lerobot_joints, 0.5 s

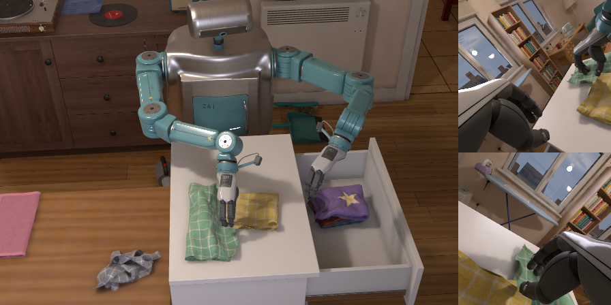R joints 100 0 -85 61 38 -77 82, 701 9 257, 26 4 -96, 93 -26 25, 22, tips 15 28 124, 21 65 125, 4 65 126. L joints 108 48 -83 71 106 -50 -13, 682 249 343, 21 -24 -95, -79 52 -31, 22, tips 15 -28 124, 21 -65 125, 4 -65 125. Torso joints 241. Base. Camera 1980 -29 1600, -76 2 -65, 5 100 -2
{"right_j1.pos": 99.9, "right_j2.pos": 0.2, "right_j3.pos": -84.7, "right_j4.pos": 61.2, "right_j5.pos": 37.7, "right_j6.pos": -77.5, "right_j7.pos": 81.7, "right_grip.pos": 23, "right_thumb_x.pos": 15.2, "right_thumb_y.pos": 28.0, "right_thumb_z.pos": 124.2, "right_index_x.pos": 21.3, "right_index_y.pos": 65.0, "right_index_z.pos": 125.1, "right_middle_x.pos": 4.2, "right_middle_y.pos": 65.0, "right_middle_z.pos": 125.5, "left_j1.pos": 107.5, "left_j2.pos": 48.0, "left_j3.pos": -82.8, "left_j4.pos": 71.3, "left_j5.pos": 106.4, "left_j6.pos": -49.7, "left_j7.pos": -13.2, "left_grip.pos": 23, "left_thumb_x.pos": 15.1, "left_thumb_y.pos": -28.3, "left_thumb_z.pos": 124.2, "left_index_x.pos": 21.3, "left_index_y.pos": -65.5, "left_index_z.pos": 125.4, "left_middle_x.pos": 4.0, "left_middle_y.pos": -65.4, "left_middle_z.pos": 125.3, "t1.pos": 241.4, "forward.pos": 0.0, "left.pos": 0.0, "turn_left.pos": 0.0}

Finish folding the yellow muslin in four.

{"right_j1.pos": 104.1, "right_j2.pos": 2.2, "right_j3.pos": -80.7, "right_j4.pos": 60.6, "right_j5.pos": 41.5, "right_j6.pos": -78.0, "right_j7.pos": 73.7, "right_grip.pos": 23, "right_thumb_x.pos": 15.3, "right_thumb_y.pos": 27.8, "right_thumb_z.pos": 124.0, "right_index_x.pos": 21.4, "right_index_y.pos": 65.0, "right_index_z.pos": 125.3, "right_middle_x.pos": 4.1, "right_middle_y.pos": 64.7, "right_middle_z.pos": 125.3, "left_j1.pos": 107.5, "left_j2.pos": 48.0, "left_j3.pos": -82.8, "left_j4.pos": 71.2, "left_j5.pos": 106.4, "left_j6.pos": -49.7, "left_j7.pos": -13.2, "left_grip.pos": 23, "left_thumb_x.pos": 14.9, "left_thumb_y.pos": -28.1, "left_thumb_z.pos": 124.2, "left_index_x.pos": 21.5, "left_index_y.pos": -65.2, "left_index_z.pos": 125.6, "left_middle_x.pos": 4.0, "left_middle_y.pos": -65.5, "left_middle_z.pos": 125.2, "t1.pos": 241.4, "forward.pos": -0.1, "left.pos": 0.0, "turn_left.pos": 0.0}
